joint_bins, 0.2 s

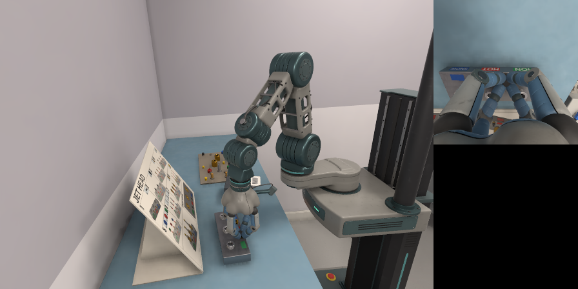R joints -6 -30 5 135 2 39 -15, 449 170 53, 2 -2 -100, 65 76 0, 8, tips 0 -13 158, 15 0 157, 0 15 158, -13 0 157. Torso joints 594. Base. Camera 521 764 568, -2 -94 -35, -100 5 -6

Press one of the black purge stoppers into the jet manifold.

128 128 129 128 128 126 128 0 128 128 128 128 128 128 128 128 128 128 128 128 128 128 128 128
